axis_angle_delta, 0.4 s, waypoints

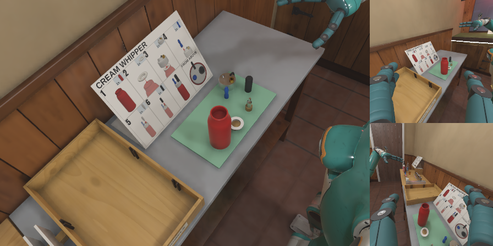R 376 -164 427, 46 88 -12, 87 -42 24, 126, tips 0 -75 146, 12 74 147, -12 74 147. L 301 437 387, 62 -76 -21, -79 -60 -13, 126, tips 0 75 145, 12 -74 147, -12 -74 147. Base. Camera 186 418 892, 42 -35 -84, -77 -63 -12

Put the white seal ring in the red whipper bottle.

right position: 0.3 0.1 -0.7; rotation: 0.95 -0.31 -0.06 0.5; gripper: 11.9; thumb: 0.0 0.9 0.0; index: 0.0 -0.9 0.0; middle: 0.0 -0.9 0.0
left position: 0.6 -0.7 -0.4; rotation: 0.58 0.66 0.49 0.3; gripper: 12.0; thumb: 0.0 -0.9 0.0; index: 0.0 0.9 0.0; middle: 0.0 0.9 0.0
